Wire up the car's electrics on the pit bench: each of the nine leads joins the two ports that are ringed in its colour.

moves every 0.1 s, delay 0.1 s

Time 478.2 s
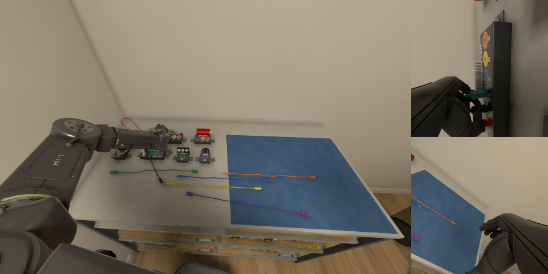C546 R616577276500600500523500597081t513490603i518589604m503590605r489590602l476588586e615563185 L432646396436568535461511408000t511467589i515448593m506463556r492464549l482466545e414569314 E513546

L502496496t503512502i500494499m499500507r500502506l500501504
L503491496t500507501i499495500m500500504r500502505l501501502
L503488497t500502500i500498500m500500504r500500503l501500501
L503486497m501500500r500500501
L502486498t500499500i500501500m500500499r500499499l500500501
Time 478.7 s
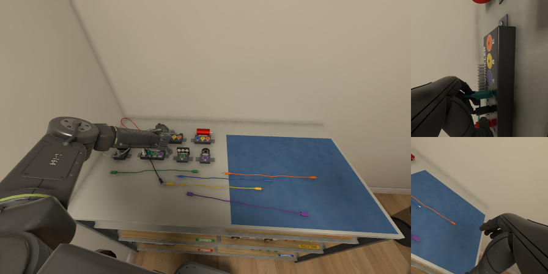C546 R616577276500600500523500597081t513490603i518589604m503590605r489590602l476588586e615563184 L434643395435568535461510408013t515478590i514443591m505463564r492467557l482467550e413568314 E513546

L502490498r500500499
hold
hold
hold
L504487496t499503500i499497500
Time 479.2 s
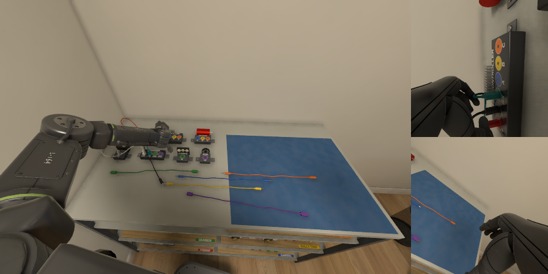C546 R616577276500600500523500597081t513490603i518589604m503590605r489590602l476588586e615563184 L434640394435568535461510408012t515478590i514444591m505463563r492466556l482467550e412566314 E513546

L510475492t499506500i499494500e496484501
L513465485497502497500
L513465478494504494500
L508472471490506489500
L503481467488507486500
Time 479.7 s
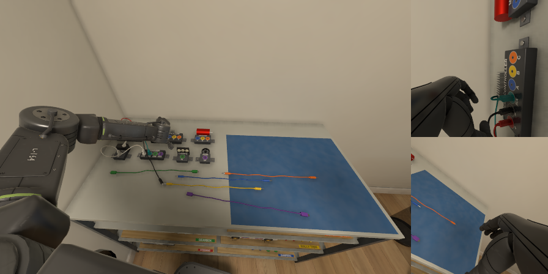C546 R615577276500600500523500597081t513490603i518589604m503590605r489590602l476588586e615563184 L439629388441573534458508409021t514484590i514438591m505463563r492466556l482467550e405558311 E513546

L500487465486508484500
L499489465485509484500
L499490464484509484500
L499490464484509484500
L499491464484509483500
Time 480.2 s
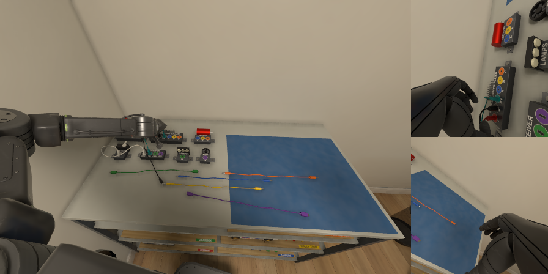C546 R616577276500600500523500597081t513490603i518589604m503590605r489590602l476588586e615563184 L440624371465591521447499415021t514484590i514438591m505463563r492466556l482467550e391553300 E513546

Re500500500 L500492465485509483500e477491473
L500495465485509483500
L500498465485509483500
L500504465485509483500
L499508465485508483500
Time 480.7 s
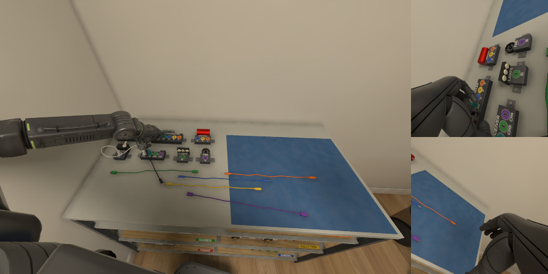C546 R616578276500600500523500597081t513490603i518589604m503590605r489590602l476588586e615563185 L441624358487599505437495423021t514484590i514438591m505463563r492466556l482467550e382551289 E513546

L499511466485508483500
L499513465484509483500
L500514466484509483500
L500514466485509483500
L500514466485509483500
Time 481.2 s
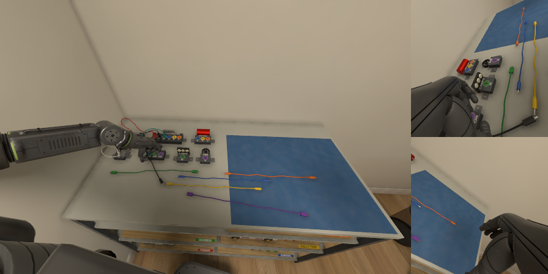C546 R616577276500600500523500597081t513490603i518589604m503590605r489590602l476588586e615563185 L442630341512597480425496434021t514484590i514438591m505463563r492466556l482467550e379554283 E513546

L500515467486508484500
L500521469487507486500
L501527475490506488500
L502533482493504492500
L502534489
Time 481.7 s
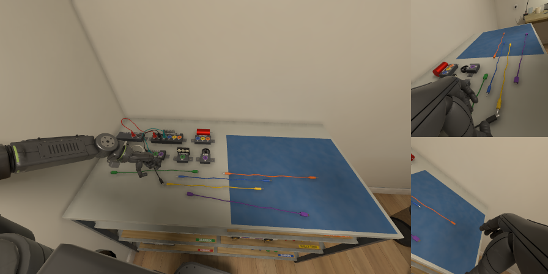C546 R616577276500600500523500597081t513490603i518589604m503590605r489590602l476588586e615563185 L443639330526590464419500441021t514484590i514438591m505463563r492466556l482467550e379558283 E513546

L501525495
L500513497
hold
hold
hold
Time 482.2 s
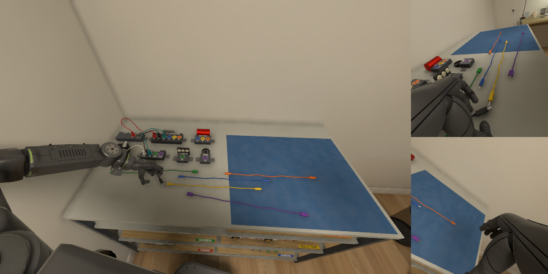C546 R616577276500600500523500597081t513490603i518589604m503590605r489590602l476588586e615563185 L443645329527589463419500441021t514484590i514438591m505463563r492466556l482467550e380561285 E513546

hold
L506508505500499500500t501495500i501505500
L511516509500498500500
L514522511e513516516
L512523509500498501500t500498500i500502500e512518513
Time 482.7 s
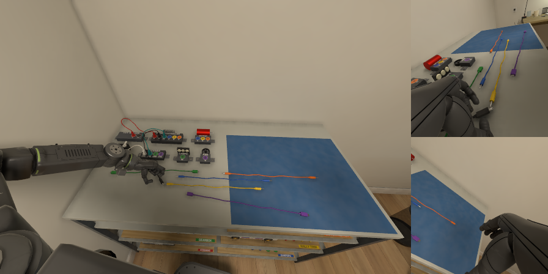C546 R616577276500600500523500597081t513490603i518589604m503590605r489590602l476588586e615563185 L446649332527589463420500440014t514479590i515442591m505463563r492466556l482467550e383563289 E513546

L508521506e509517508
L504516502i500503499
L501510499t501490496i502512495m500500498r500500498l500500498
Lt500499500i500501500m500500499r500500499l500500499
Lm500500501l500500501
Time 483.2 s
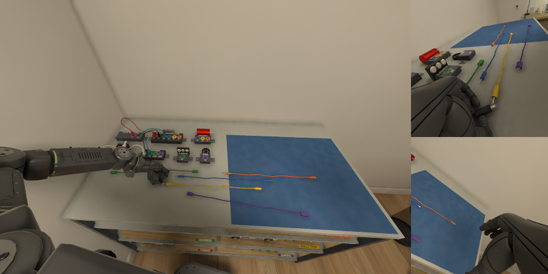C546 R616577276500600500523500597081t513490603i518589604m503590605r489590602l476588586e615563185 L448655333527589464420499439004t515473588i516450589m505463561r492466555l482467549e386568291 E513546

Lt499505502i499494503m500500501r500500501l500500501
Lt499505502i499496502
hold
L499501499t499498501i500503501
Lt500497501
L499501499i501504501
L499500499t500496500i501504500
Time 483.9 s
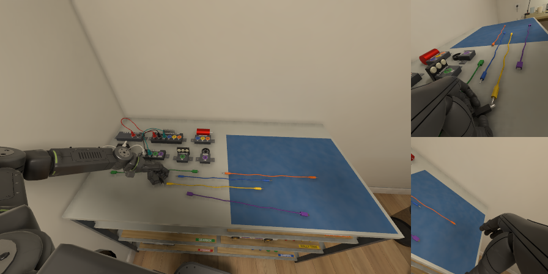C546 R616577276500600500523500597081t513490603i518589604m503590605r489590602l476588586e615563185 L448655333527589464421499439007t515475590i515447591m505463562r492466556l482467550e386568291 E513546

Li500505500
Li500505500
Lt499502500i500501500
Lt499500499i500502499m500500499r500500499
Lt500497498i501503498m500500497r500500497l501500498
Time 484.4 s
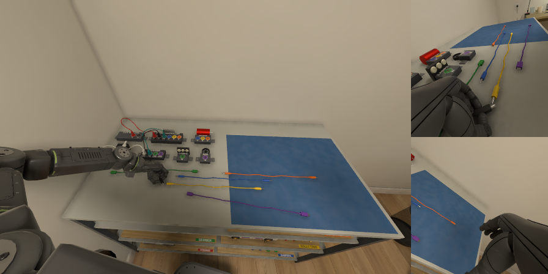C546 R616577276500600500523500597081t513490603i518589604m503590605r489590602l476588586e615563185 L448655333527589464421499439004t515474590i515452592m505463562r492466556l482467550e386568291 E513546

hold
Lt500496499i501504499m500500497l501500498
Lt500498500i500502500m500500497r500500498l500500498
hold
Lr500499498
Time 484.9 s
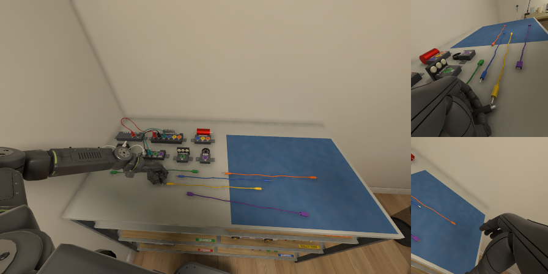C546 R616577276500600500523500597081t513490603i518589604m503590605r489590602l476588586e615563185 L448655333527589464421499439002t515473590i516453591m505463557r492467552l482467547e386568291 E513546

Ll500499499
hold
L500498499t500497499i500503499
L500487499t500495498i501505497m500500499r499499499l500499499
L498474501501499500500t500494498m500500498r499499498l500499498
L493464508504498503500t500493497i501506497m500500498
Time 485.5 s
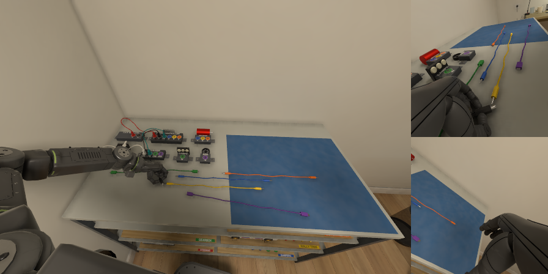C546 R616577276500600500523500597081t513490603i518589604m503590605r489590602l476588586e615563185 L448653333527589464421499439002t515473590i516453591m505463556r492465550l482466546e384566290 E513546

L487461517507496508500t501493497i501506497m500500498r500499498
L482463526509495512500t501491496i501508496m500499498r500499498l500500498
L478467532511493515500t502490496i502509496
L476470535513493516500t501492497i501507497
L475471536513492517500t501494498i501505498m500500499
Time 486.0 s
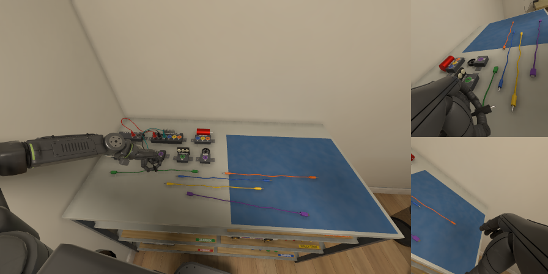C546 R616577276500600500523500597081t513490603i518589604m503590605r489590602l476588586e615563185 L441638343516596476425496434001t514472590i517454591m505462553r491464547l482465543e381558286 E513546

L475471536514492517500t502492496i500507496
L475472537514492517500t502491495i502508495
L474474536514493517500t502489495i502509495e502489505
L475477537513493517500t502488494i501510494
L475483537513493517500t502487494i499511493
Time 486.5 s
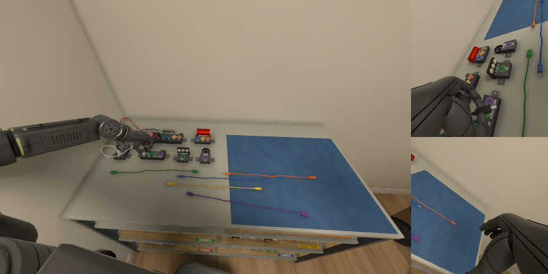C546 R616577276500600500523500597081t513490603i518589604m503590605r489590602l476588586e615563185 L430627359493600496435492425001t514472590i521454591m505462553r491464547l481465543e381553286 E513546

L475489537513492517500t503487493i498512492
L475497536514492517500
L475503536514492517500i503512493
L475507536514493518500
L475509537514493518500
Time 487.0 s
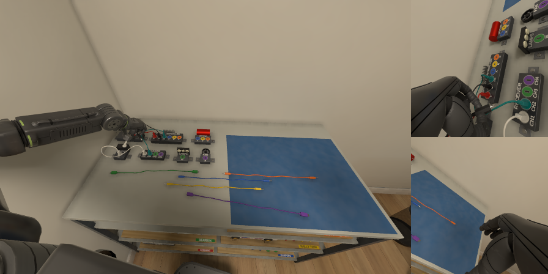C546 R616578276500600500523500597081t513490603i518589604m503590605r489590602l476588586e615563184 L418625376469594512446493416001t515471590i516454591m505462553r491464547l481465543e385553292 E513546

L476510537514493518500e519506523
L476511537514493517500
L476511537513493517500
L476513535513493517500
L481520528510494514500
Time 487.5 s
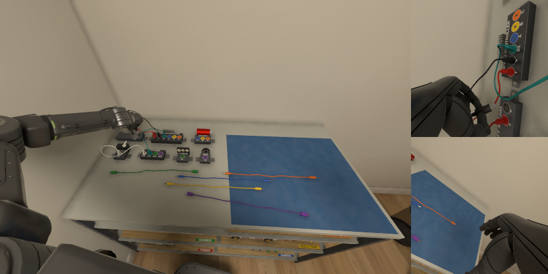C546 R616577276500600500523500597081t513490603i518589604m503590605r489590602l476588586e615563185 L407627392445580524456497410001t515471590i516454591m505462553r491464547l481465543e393556302 E513546

L487528519508496510500
L493531509
L497529503
L499519499
Lt502491496i502508496
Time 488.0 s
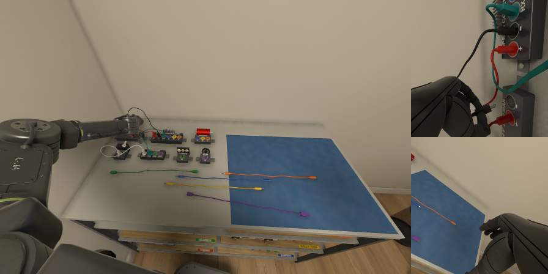C546 R616577276500600500523500597081t513490603i518589604m503590605r489590602l476588586e615563184 L402638399435571528461501408001t515471590i516454591m505462553r491464547l481465543e400565306 E513546

L500503498t502494497i501505498l500499500
hold
Lt501494497
hold
hold
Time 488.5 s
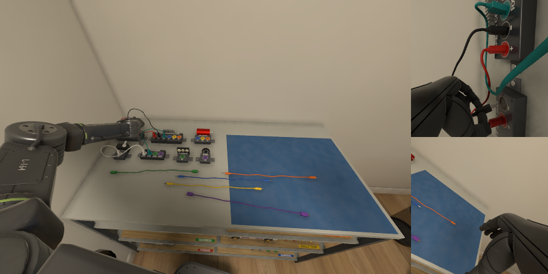C546 R616577276500600500523500597081t513490603i518589604m503590605r489590602l476588586e615563185 L402639399435571528461501408002t516472590i516453592m505462553r491464547l481464543e401565307 E513546

hold
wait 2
L500504497t501495498
L501509496t500495498i501505497
L500510497
L498507501t500495498i501504498
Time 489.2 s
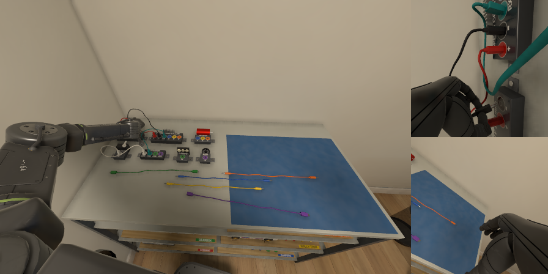C546 R616577276500600500523500597081t513490603i518589604m503590605r489590602l476588586e615563185 L402641398435571528461501408002t515472590i516453592m505462553r491464547l481464543e401567307 E513546

L497503504m500500501l501501501
L497502504t501496498r500500501
L498502501
L500502499m500500501
L501502498
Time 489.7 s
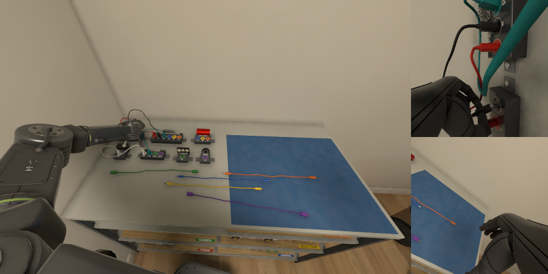C546 R616577276500600500523500597081t513490603i518589604m503590605r489590602l476588586e615563184 L401643400435571528461501408002t515472590i516453592m505462554r491464548l482465543e402568307 E513546

L502501498i500504498
L503501497t500495498i500505497
L504500497t501494498i501506497m500500499
L504500497i501506496r500500499
L504500497t501493497i501507496e502498503
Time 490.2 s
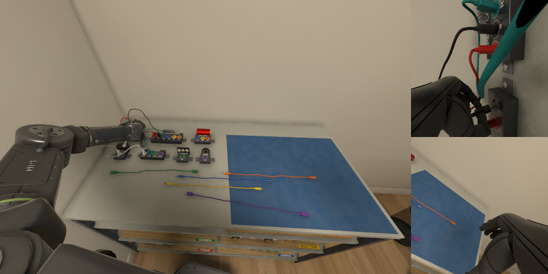C546 R616577276500600500523500597081t513490603i518589604m503590605r489590602l476588586e615563185 L403643399435571528461501408002t515472590i516453592m505462554r491464548l482465544e402568307 E513546

L503500497t501492497i501508496l500499499
Lt501491496
Li502509495
Li502509495
hold
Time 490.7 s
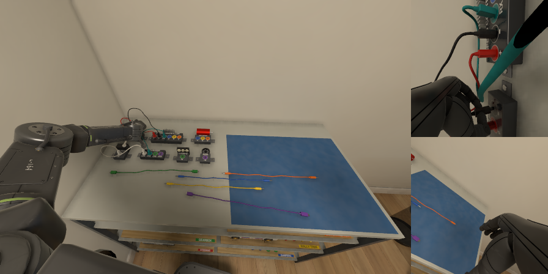C546 R616577276500600500523500597081t513490603i518589604m503590605r489590602l476588586e615563185 L404643399435571528461501408001t514472590i516453592m505463553r492464547l482465543e402567308 E513546

hold
L500503498501500502500t501489495i501511494
L501504498503500503500
Li501512493
hold
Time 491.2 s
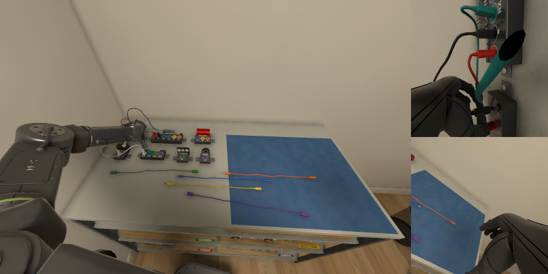C546 R616577276500600500523500597081t513490603i518589604m503590605r489590602l476588586e615563185 L404644399434569530461502408001t513471590i519453592m505463553r492464547l482465543e403568308 E513546

Lt503489495
L498502498
hold
hold
hold
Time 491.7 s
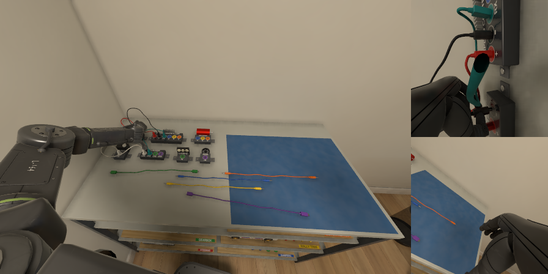C546 R616577276500600500523500597081t513490603i518589604m503590605r489590602l476588586e615563185 L404644399434568530461502408001t512471590i515452592m505463553r491464547l482465543e403568308 E513546

Lt504482489i504519486l500501501
Lt507473480i507525477r500500501
L499504498502500500500t507472478i507527474
L499506497503500499500t507472477i507527473r500500499
L498508497504500499500r500500499l501499499
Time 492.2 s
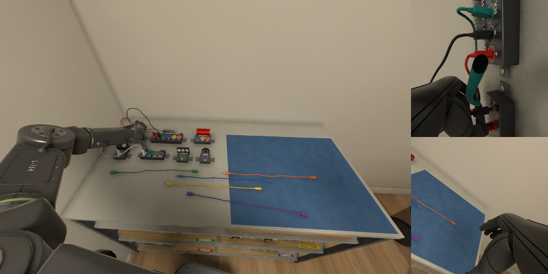C546 R616577276500600500523500597081t513490603i518589604m503590605r489590602l476588586e615563185 L404644398434568531461504408000t512469589i515451592m505463553r492464548l481465543e402569308 E513546

L498510497503500498500t508473478
L497511497503500499500
L497512497502500499500
L497512498
hold
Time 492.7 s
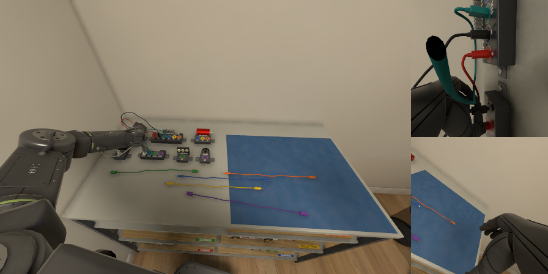C546 R616577276500600500523500597081t513490603i518589604m503590605r489590602l476588586e615563186 L403646398435568534461509408000t511467588i515449592m505462553r492464547l482465543e402572307 E513546

hold
hold
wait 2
L499503499500500500500t508478483i507529477l500500501
L499500499t506489493i504518489m500501504r500502502l501501503
L499499499t504504502i501501498m500502507r500502506l501503504
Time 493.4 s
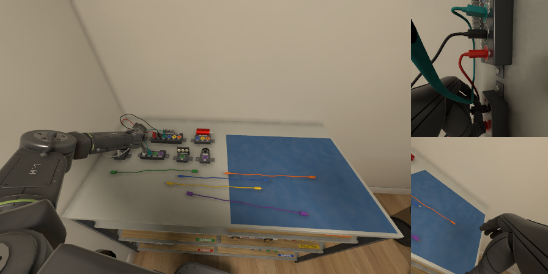C546 R616577276500600500523500597081t513490603i518589604m503590605r489590602l476588586e615563185 L403646398435568534461510408000t511467589i515449592m505463553r492464547l482465543e402572307 E513546

Lt503510502i499494499m500500505r500502508l501502506
L500498497t503511502i499492500m500500505r500501507
L501496497t502509501i499493500m500500505r500500505l500500503
L502492497t501503500i500498500m500500505r500500503
L503488497
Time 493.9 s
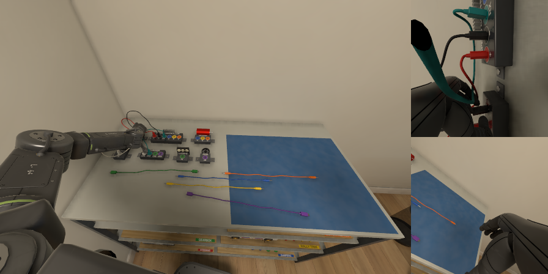C546 R616577276500600500523500597081t513490603i518589604m503590605r489590602l476588586e615563185 L404645397435568534461509408013t515479591i514442591m505464562r492467556l482467550e401570306 E513546

L504486497m500499500
L503486497t499499500i500501500r500500499
L502489498
hold
hold
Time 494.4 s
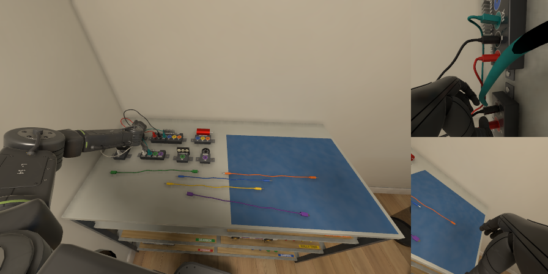C546 R616577276500600500523500597081t513490603i518589604m503590605r489590602l476588586e615563185 L405640396435568534461509408012t514478591i514443591m505463562r492467556l482467550e399568305 E513546

hold
L503490497
L507480495
L510467493e490481496
L509459493e488478494
